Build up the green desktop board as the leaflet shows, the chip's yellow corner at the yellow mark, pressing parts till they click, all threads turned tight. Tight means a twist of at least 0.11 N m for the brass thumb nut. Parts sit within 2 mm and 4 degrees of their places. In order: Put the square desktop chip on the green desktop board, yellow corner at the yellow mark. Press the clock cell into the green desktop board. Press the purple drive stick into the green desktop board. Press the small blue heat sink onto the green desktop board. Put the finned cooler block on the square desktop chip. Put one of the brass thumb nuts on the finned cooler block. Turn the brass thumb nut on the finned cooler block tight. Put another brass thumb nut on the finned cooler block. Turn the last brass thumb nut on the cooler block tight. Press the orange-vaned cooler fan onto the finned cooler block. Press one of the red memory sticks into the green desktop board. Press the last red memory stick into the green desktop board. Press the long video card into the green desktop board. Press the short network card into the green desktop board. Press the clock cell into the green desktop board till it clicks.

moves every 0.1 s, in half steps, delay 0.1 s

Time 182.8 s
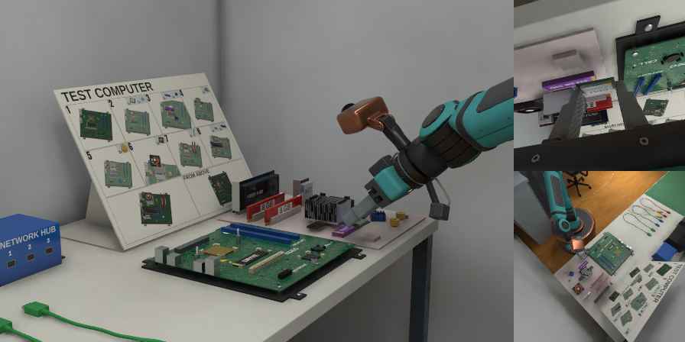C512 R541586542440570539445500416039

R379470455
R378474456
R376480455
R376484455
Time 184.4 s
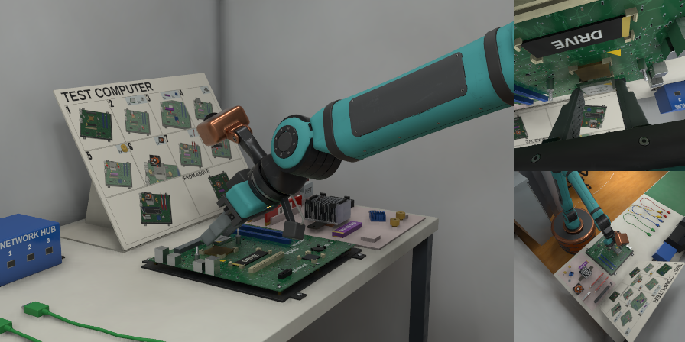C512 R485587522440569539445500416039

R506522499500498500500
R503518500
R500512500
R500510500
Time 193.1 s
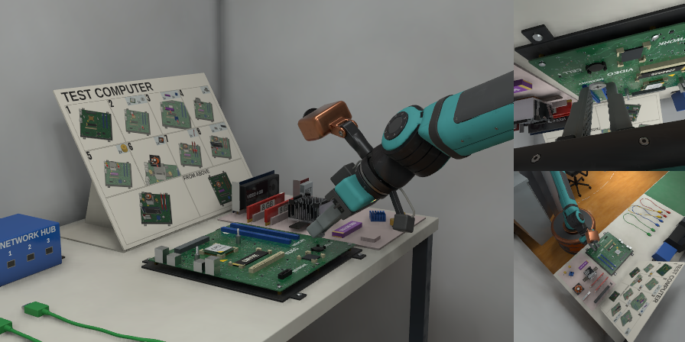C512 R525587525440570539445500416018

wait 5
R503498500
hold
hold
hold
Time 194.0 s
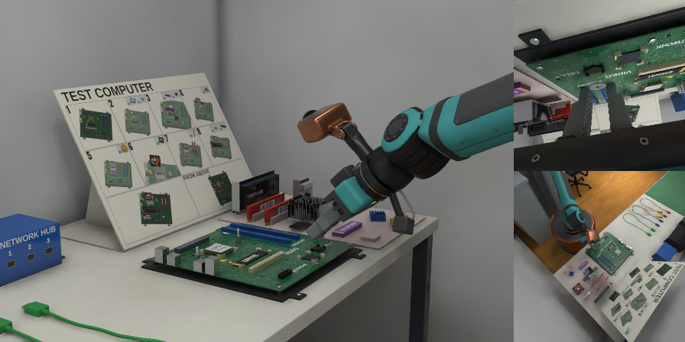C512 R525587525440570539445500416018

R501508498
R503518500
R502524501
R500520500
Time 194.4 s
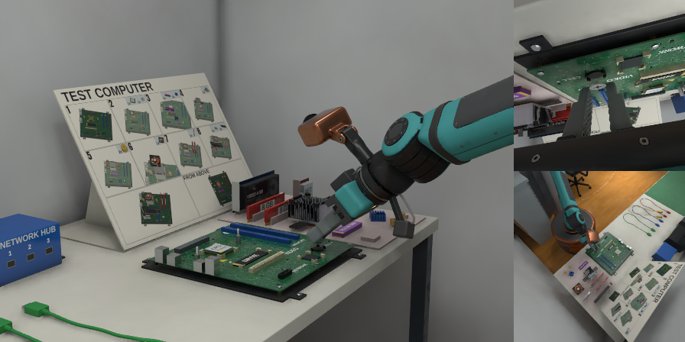C512 R526589525440570539445500416018

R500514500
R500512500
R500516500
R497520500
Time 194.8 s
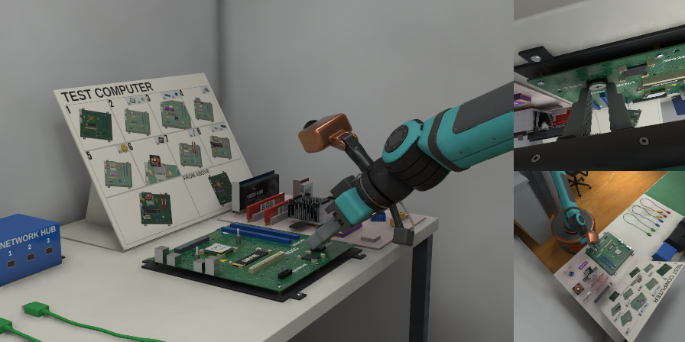C512 R525591525439569539445500416019

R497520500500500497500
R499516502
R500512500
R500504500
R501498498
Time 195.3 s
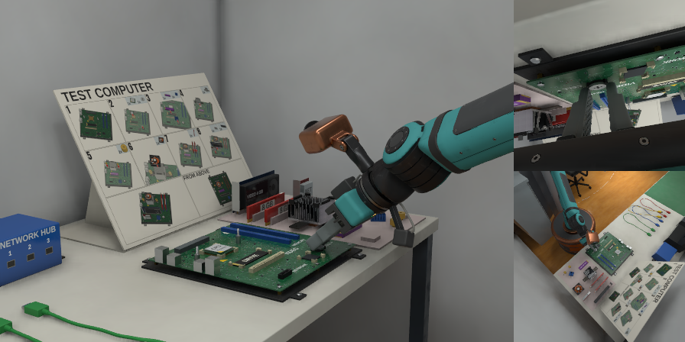C512 R525591525439569539445500416019

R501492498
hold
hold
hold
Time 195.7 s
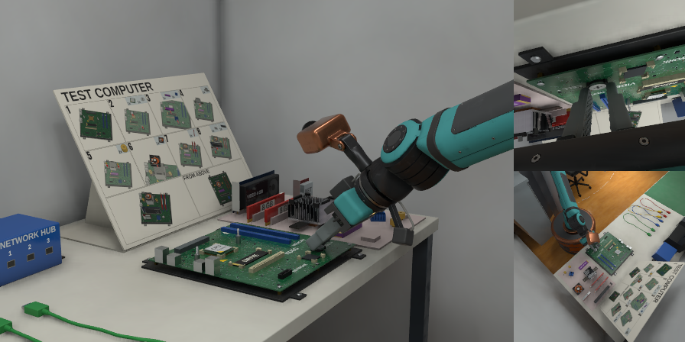C512 R525591525440570539446500416019

R501492498502500501510
R501496498502500501506
hold
R501498498
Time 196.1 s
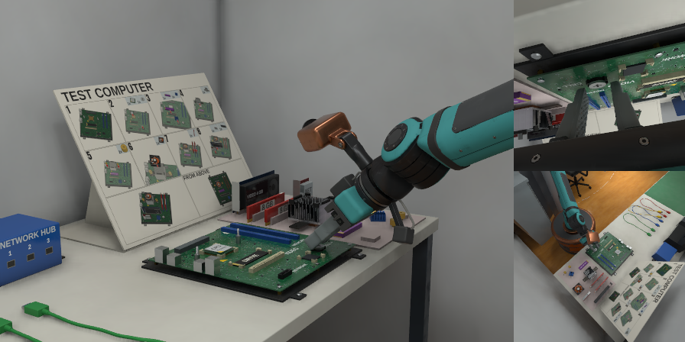C512 R525591525440570539446500416026

R501490498
R501478498
R506468505
R517468517
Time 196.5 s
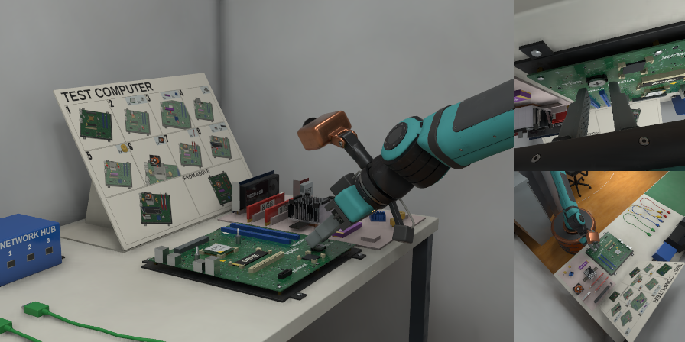C512 R525590525440570539446500416024

R535474536
R553476559
R569478577
R578480588
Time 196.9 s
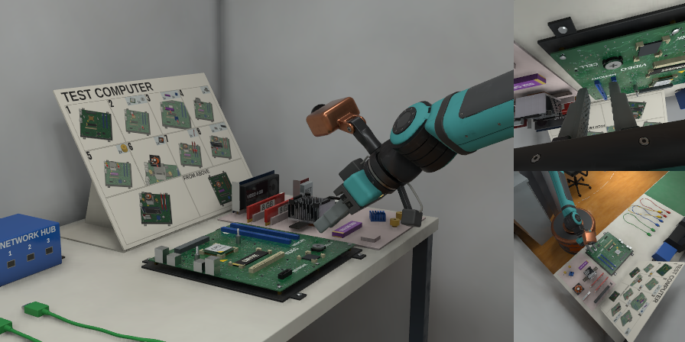C512 R530585531440570539446500416024

R578486588500500500540
R570490581500500500540
R554496563500500500540
R538502542500502500534
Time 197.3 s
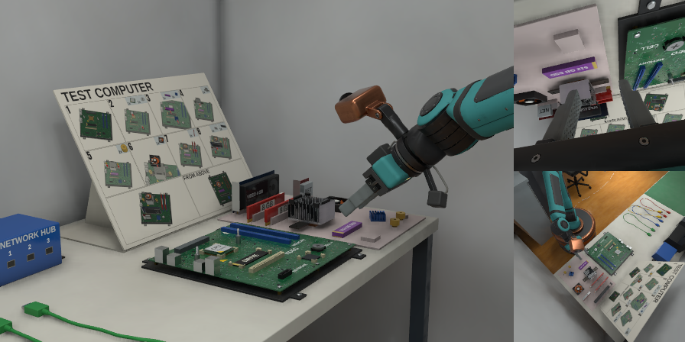C512 R544582547439570539446500416058

R522504521
R509502508
hold
hold
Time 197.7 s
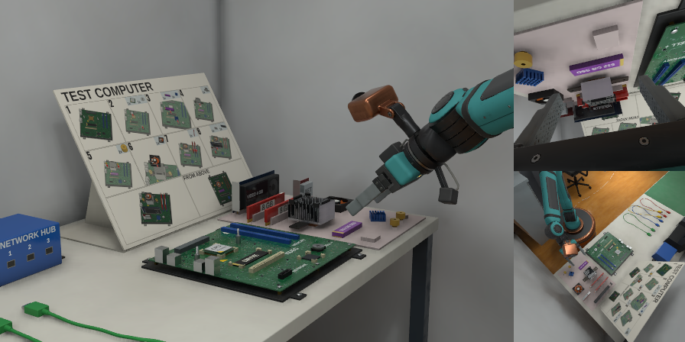C512 R549583553440570539445500416092

hold
R492510504
R482522509
R472536516
R469540519
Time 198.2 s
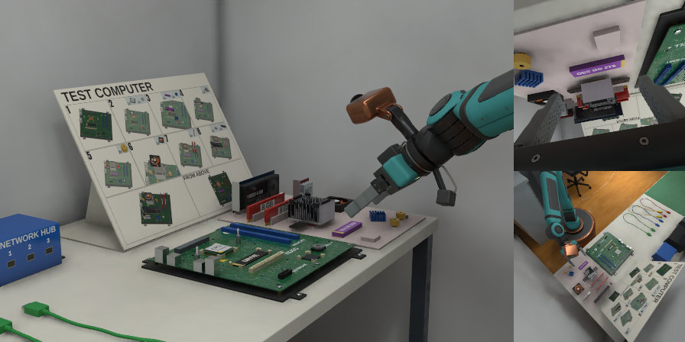C512 R548585553440570539445500416092

R474536515
R481528510
R488520505
R491516505
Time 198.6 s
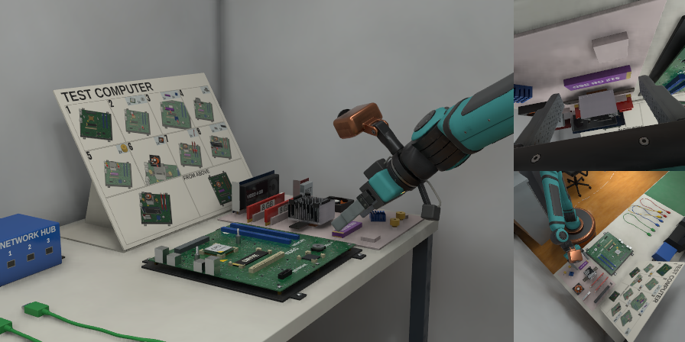C512 R543591556440570539445500416092

R495510503
hold
hold
hold
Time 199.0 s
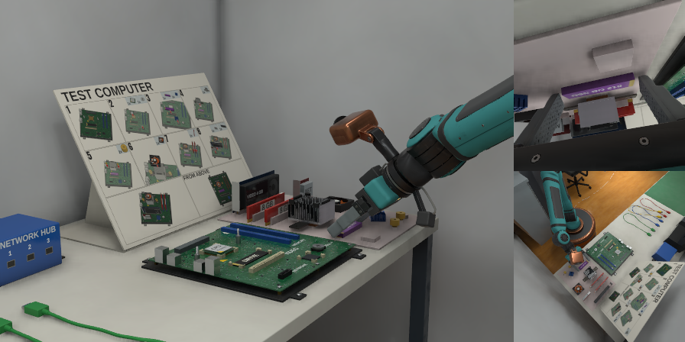C512 R541594557440570539445500416092

R500496497500500500460
R500496497500500500460
R501496498500500500460
R501498498500500500490
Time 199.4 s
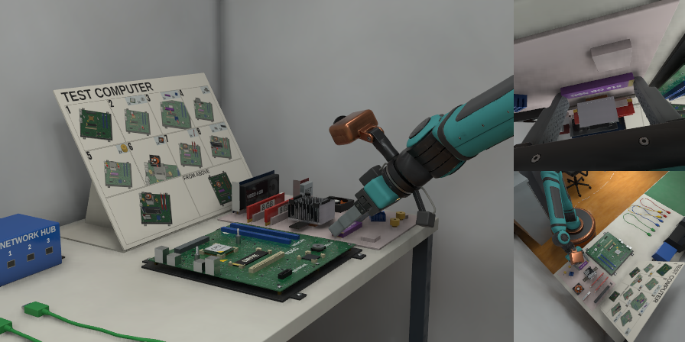C512 R541594557440570539445500416079

R501496498500500500490
R500482497502500501490
R497468495
R484458482
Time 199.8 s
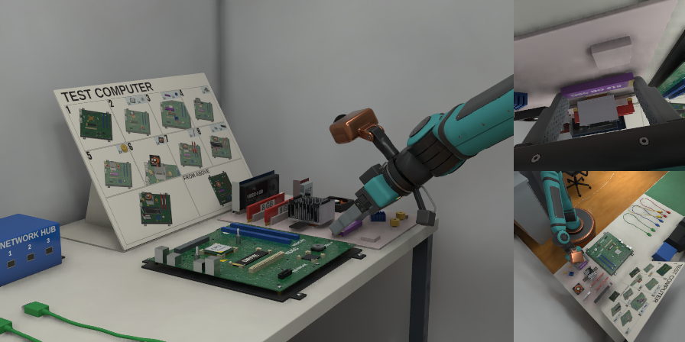C512 R541593557440569539445500416079

R467458465
R443466443
R426474426
R415482414500498500500
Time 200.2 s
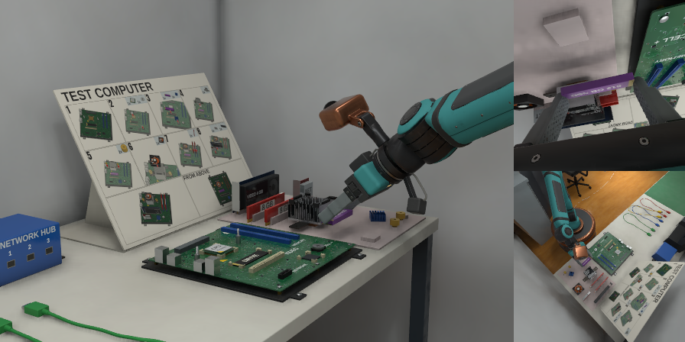C512 R534586550440569540445500416079

R412488409
R412492409
R412496409
R410500411
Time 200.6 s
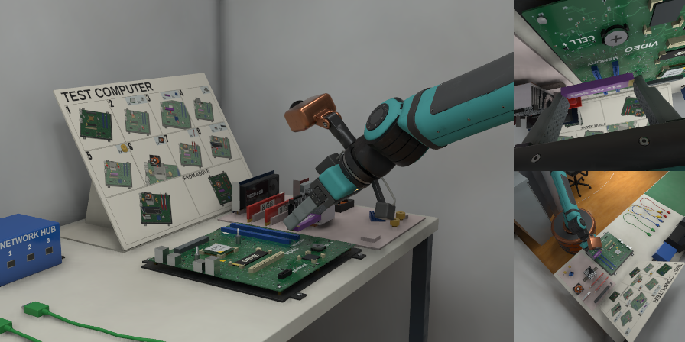C512 R518584535440569539445500416079

R412504412
R421504420
R435506431
R453508451
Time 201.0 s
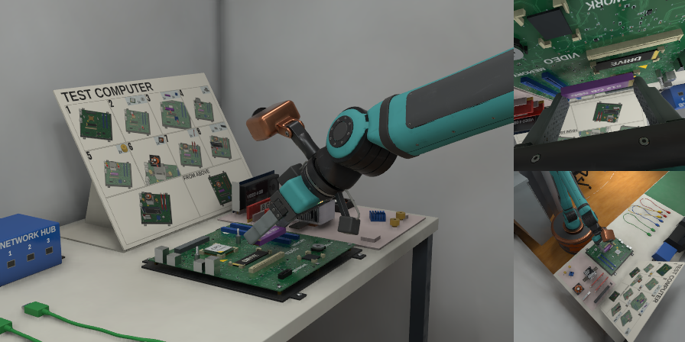C512 R503585519440569539446500416079

R470510467
R487506484
hold
R501496498
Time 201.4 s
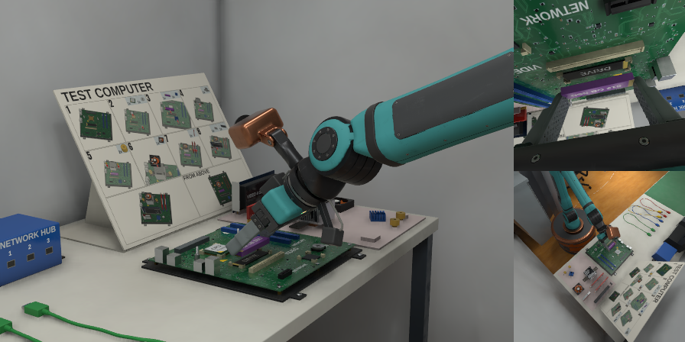C512 R498587514439569539446500416079

hold
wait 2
R501508498498502499500
R503520500
R501524498500502497500
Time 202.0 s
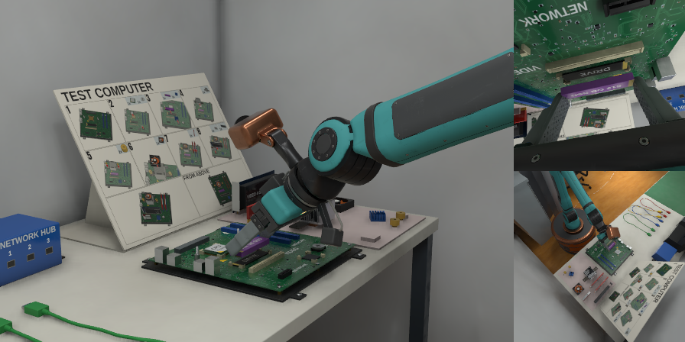C512 R498588514440570539445500416079

R501520498
R500516500
R499518502
R499518502498500499500
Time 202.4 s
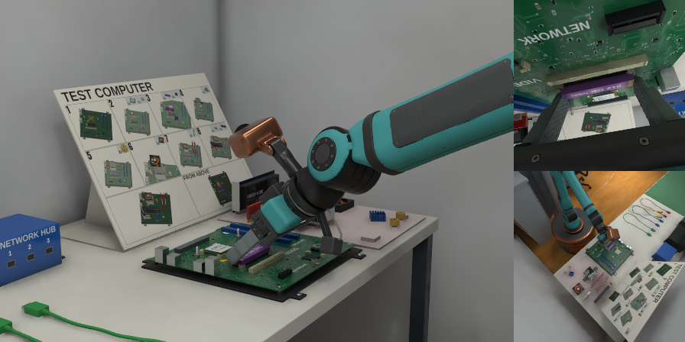C512 R498591514440570540445500417079

hold
R499510502
R500504500
R500498500
R501492498
hold
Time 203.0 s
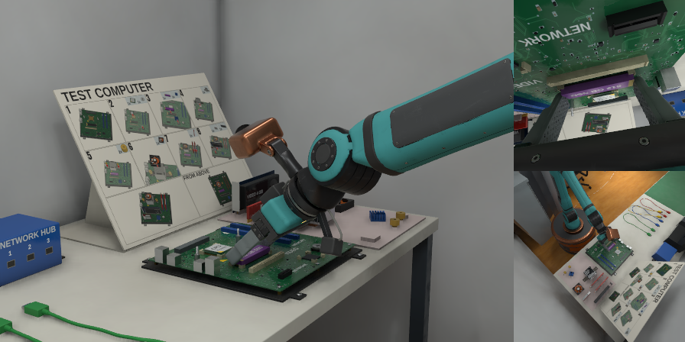C512 R498591514440570539445500417079

hold
hold
R501492498500500500511
hold
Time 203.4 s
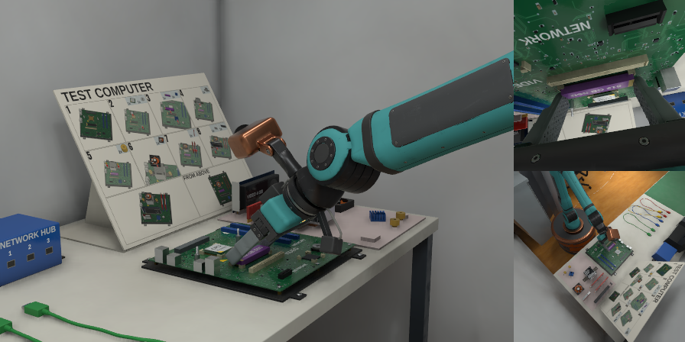C512 R498591514441570539445500417079

hold
hold
R503492500
R504480501500502500500
R514472511500506500500
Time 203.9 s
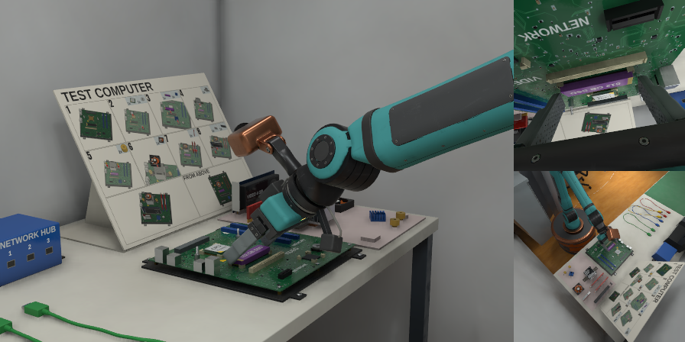C512 R498590514441571539445500417090

R531468528500514500500
R554472547500524500500
R573474563500534500500
R585478573501540498500
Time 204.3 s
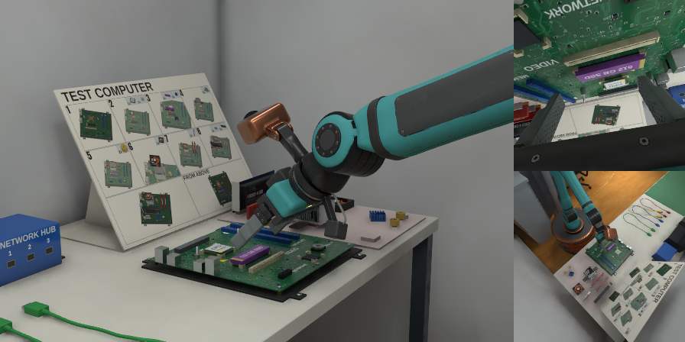C512 R502585518444571543439499421090

R590480579501544498500
R592482581501544498460
R592484581501546498460
R594486580501546498460
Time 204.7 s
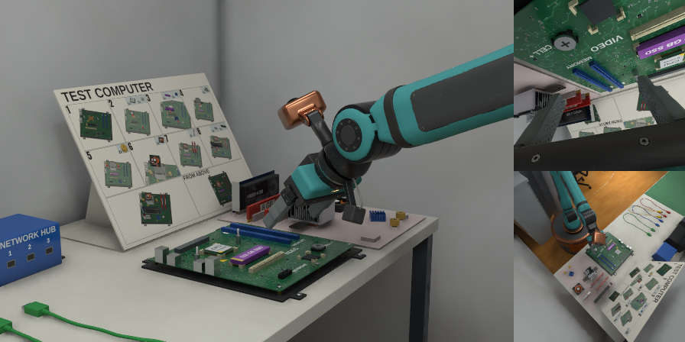C512 R518582532457571556421499439087

R594488580501546498470
R594490580501544498500
R593492579501544498500
R594494578501544498500
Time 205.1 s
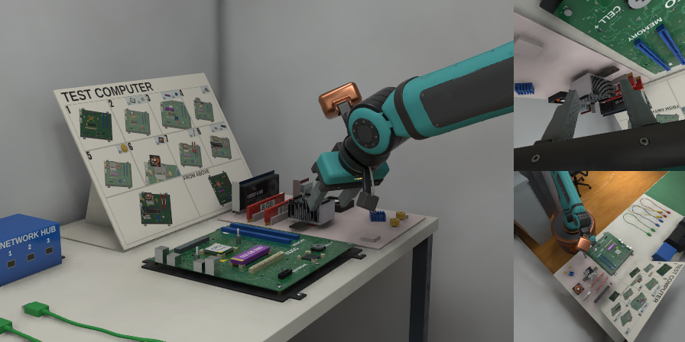C512 R534580547473571565407499463050

R595496576501544498500
R591500572501542498500
R580504563501538498500
R560508550501530498500
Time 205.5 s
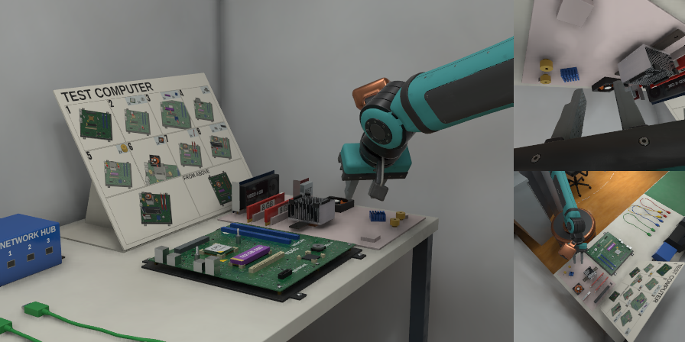C512 R551580561492571570401499488035

R540510533501520498500
R523508516501512498500
hold
hold
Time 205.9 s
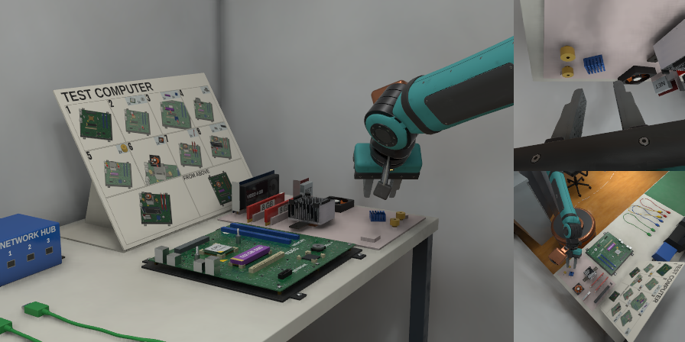C512 R559582568502571571400500503035

R501500498
hold
hold
hold
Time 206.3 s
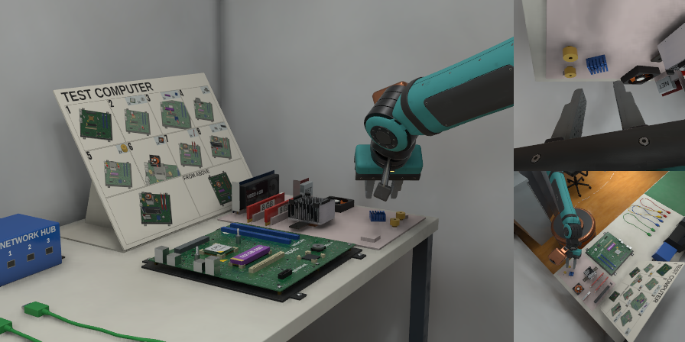C512 R560582568503571571400500504035

R501508508
R500522518
R500536531
R502542535
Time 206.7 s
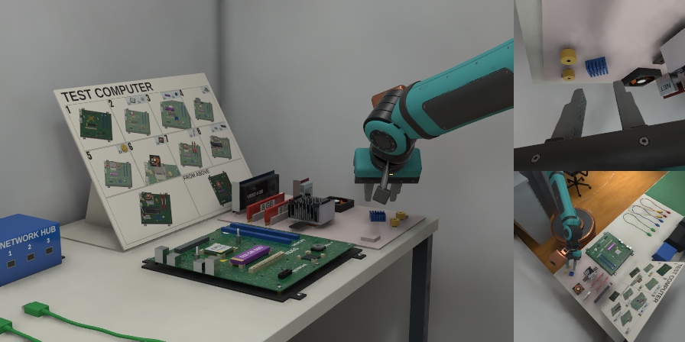C512 R559585571503571571400500504035

R503536531
R502530523
R500520513
R501516508
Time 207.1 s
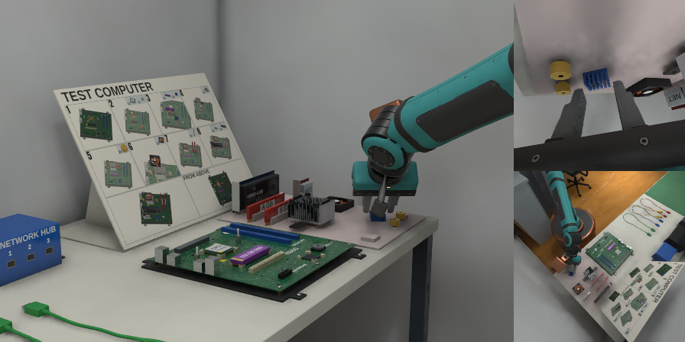C512 R560591576503571571400500504035

R502510504
hold
hold
hold
R500496500500500500465
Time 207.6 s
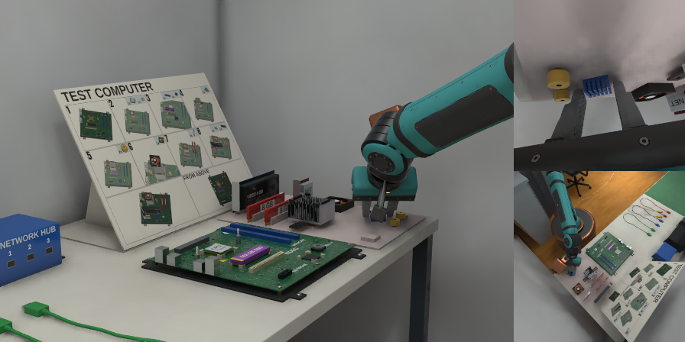C512 R560594577503571571400500504035

hold
hold
hold
R500492497
R500480497
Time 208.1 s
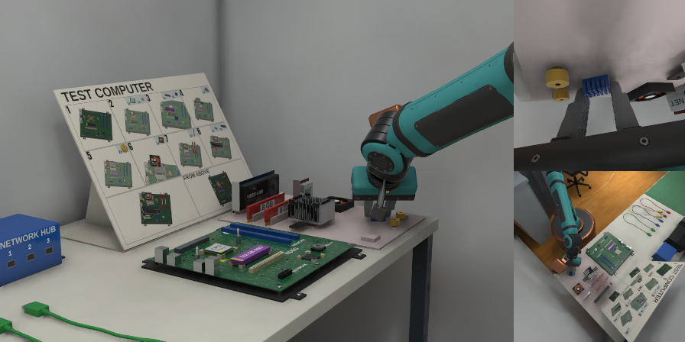C512 R560593577503571571400500504027

R496472492500496500500
R490472481500490500500
R478478461500482500500
R463482441500472500500
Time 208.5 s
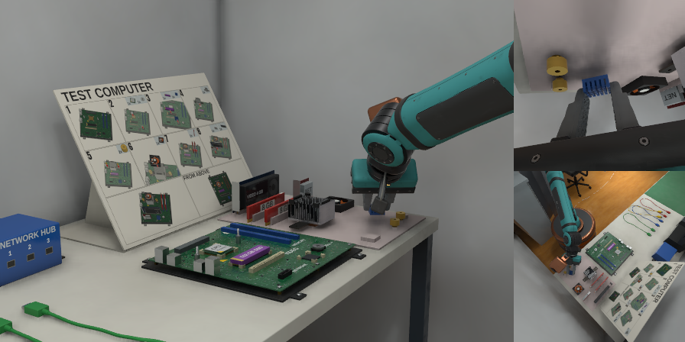C512 R558589575501571571400501500027

R451482421500464503500
R443482412500458503500
R443484406499454502500
R441486405499452502500
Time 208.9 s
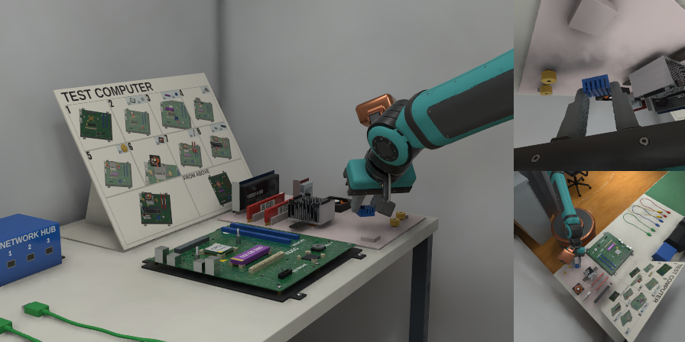C512 R550587562485571569402500478027

R439488404499454502500
R439488404499454502500
R439490401499454502500
R441492402499452502500
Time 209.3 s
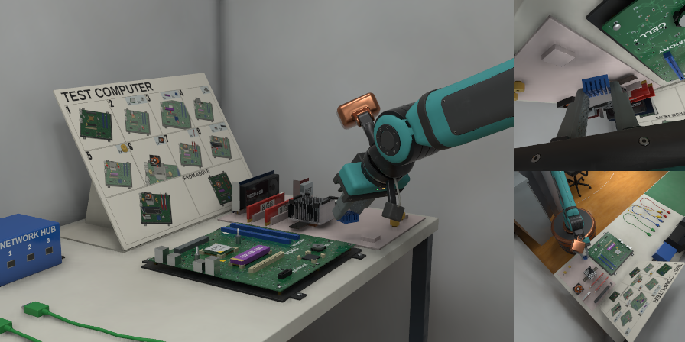C512 R539585545466571562413501452027

R442494400499452502500
R442496400499452502500
R444500405499456502500
R449502414499460502500
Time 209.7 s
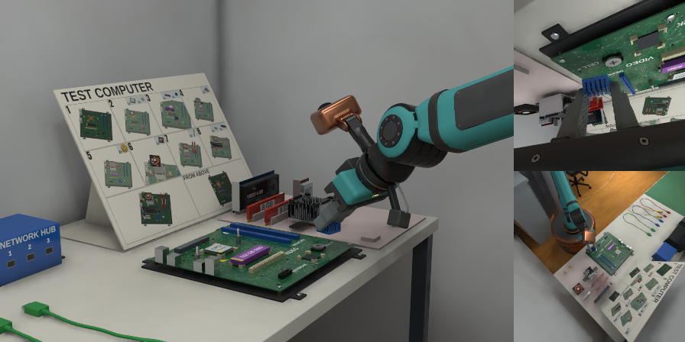C512 R529584527450571550430501429027

R461508431499468502500
R474510453499478502500
R486510473499486502500
hold
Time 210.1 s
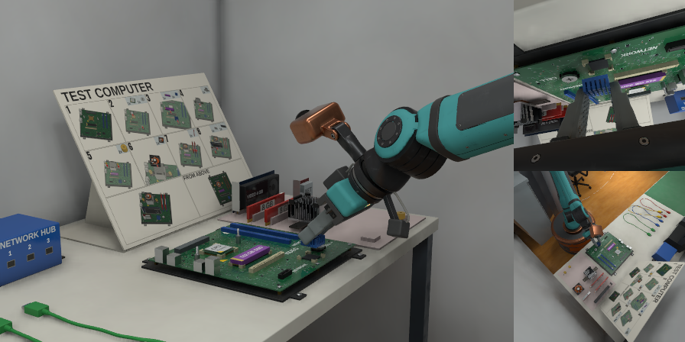C512 R522586516442571540444500417027

R499500494
hold
hold
R501508498
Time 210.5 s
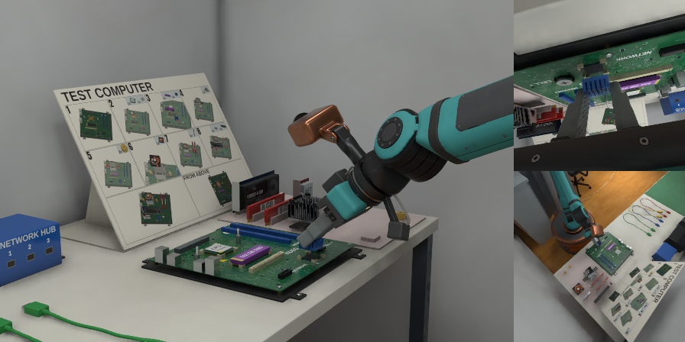C512 R522587515441571538446500416027

R501518498
R501522498
R501516498
R500512500
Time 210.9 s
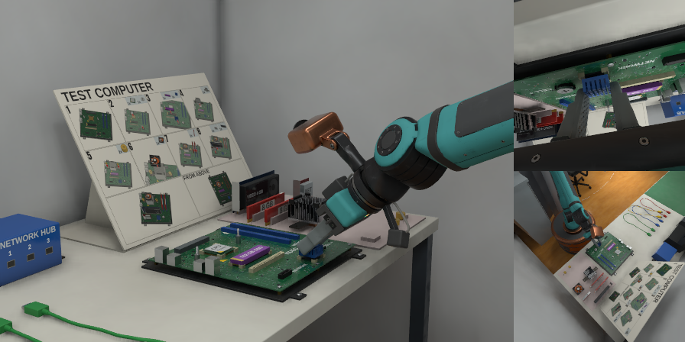C512 R522590515441571538446500416027

R498512499
R498514499
R497518500
R497518500
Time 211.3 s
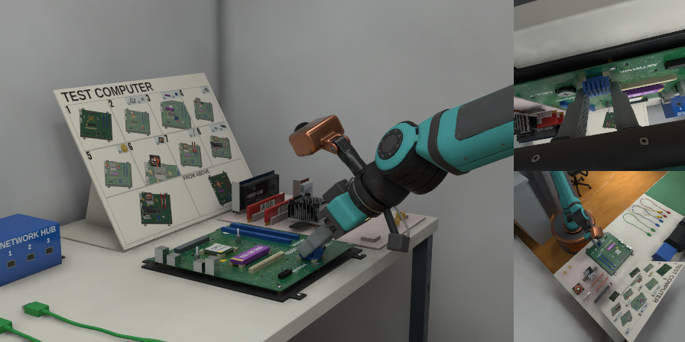C512 R522591515440570539446500416027

hold
R498512499
R498504499
R500498497
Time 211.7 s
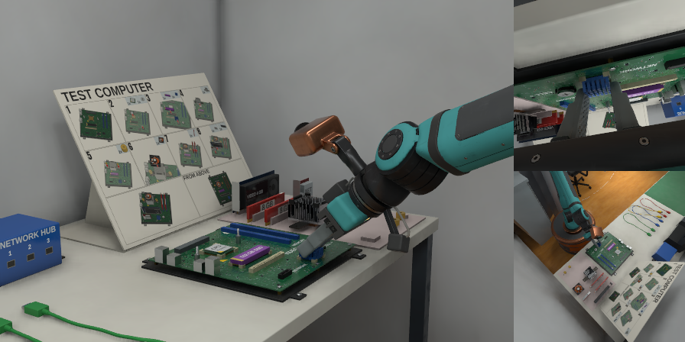C512 R522591515440570539446500416027

R500494497
R500492497
hold
hold
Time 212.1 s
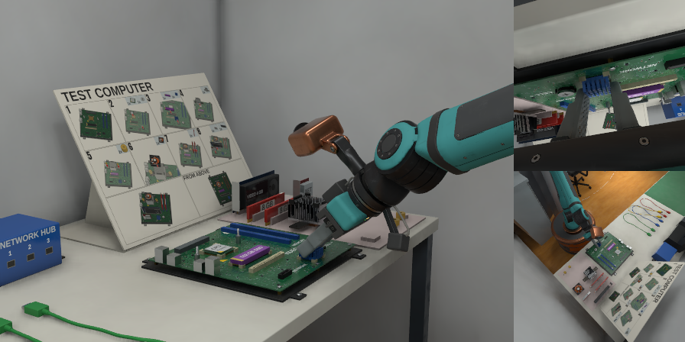C512 R522591515441571539446500416027

R501492498500500500510
R501492498500500500508
hold
hold
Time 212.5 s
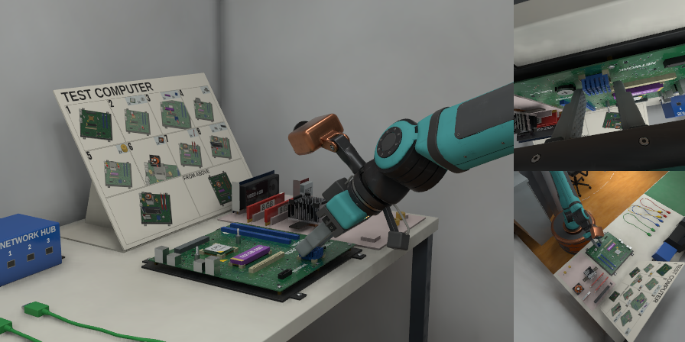C512 R522590515441571539446500416035

R501496498
R501484498
R502470504
R507462526
R512462551
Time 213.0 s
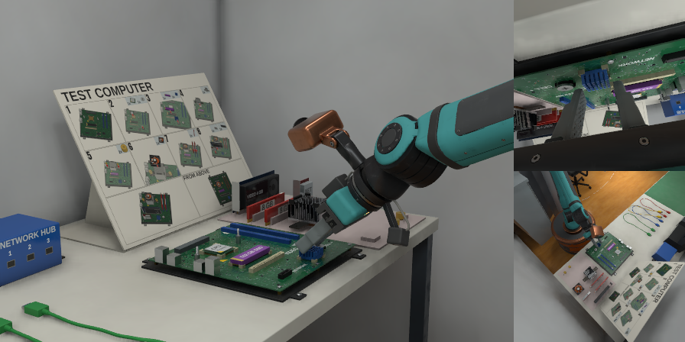C512 R522588515441571539446500416035

R518462585502500501500
R523464604
R527466621503500503500
R528470624502502504537
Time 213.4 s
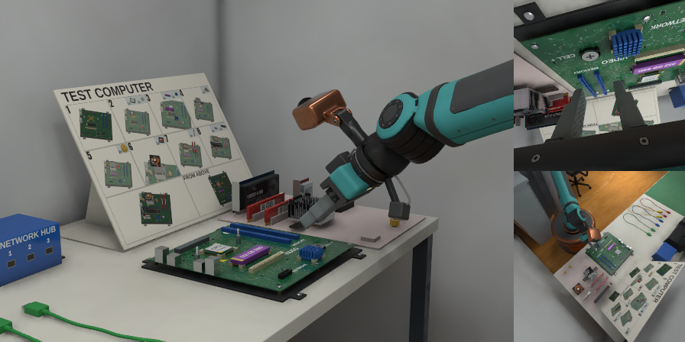C512 R524581528440570538446500416035

R528474627
R528478624
R527482615
R522488599503502503500
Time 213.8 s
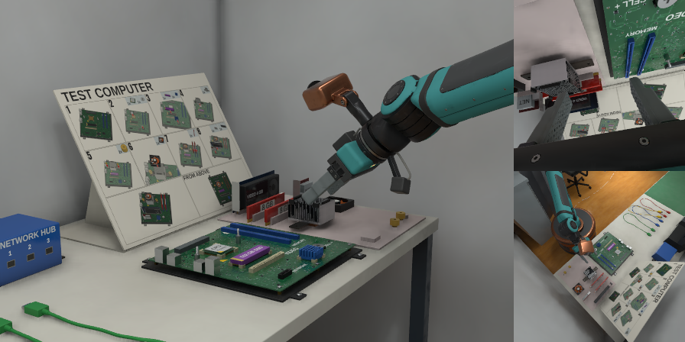C512 R529577551439569539445499416072

R517494571
R510500544
R506500521
hold
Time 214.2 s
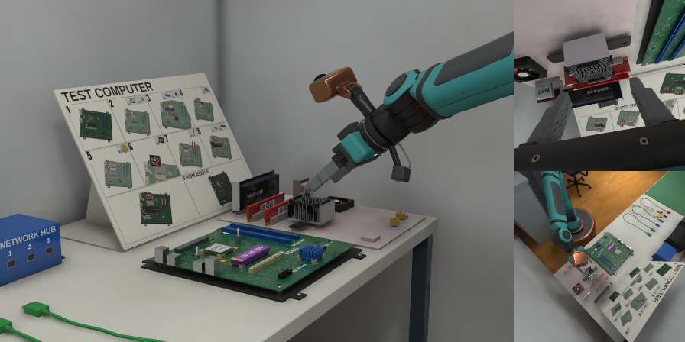C512 R532576566439568540445499417072

hold
hold
hold
R492508504
R482520509
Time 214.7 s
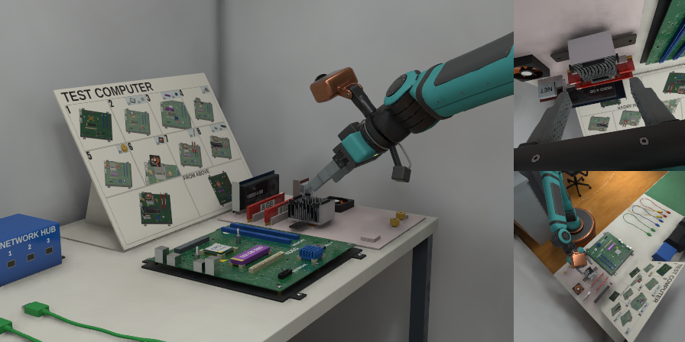C512 R532576567439568540445500417072

R473534517
R471540520
R476536517
R481530510
